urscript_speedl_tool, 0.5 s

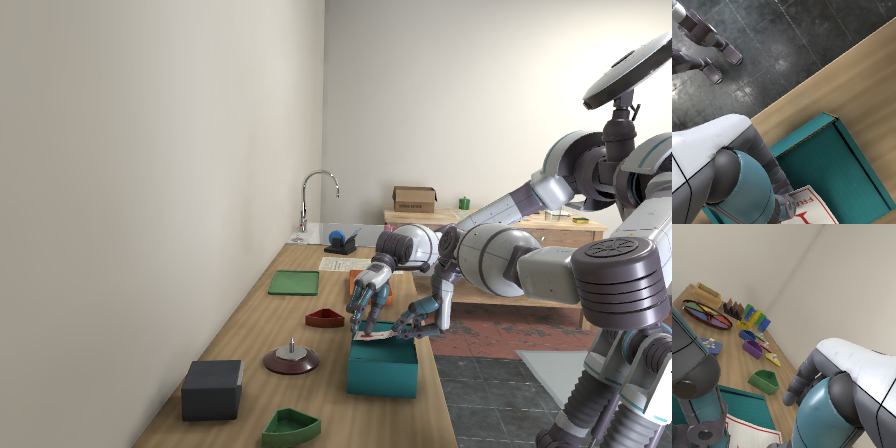R 75 469 1087, -23 91 -35, -50 -42 -76, 31, tips 21 23 153, 22 94 155, 8 54 93. L 171 485 1102, -86 51 8, -50 -86 5, 0, tips 22 -49 152, 25 -64 155, 9 -56 78. Base. Camera 598, 1 20 98, 100 -3 0

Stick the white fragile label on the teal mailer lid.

speedl(in_tool([0.003, -0.007, 0.021, 0.00, 0.00, 0.00]), a=5) # right
rq_move(189) # right
set_thumb([0.000, 0.000, 0.000]) # right
set_index([0.000, 0.000, 0.000]) # right
set_middle([0.000, 0.000, 0.000]) # right
speedl(in_tool([-0.001, -0.001, 0.000, 0.00, 0.00, 0.00]), a=5) # left
rq_move(255) # left
set_thumb([0.000, 0.000, 0.000]) # left
set_index([0.000, 0.000, 0.000]) # left
set_middle([0.000, 0.000, 0.000]) # left
set_base([0.000, 0.000, 0.000])
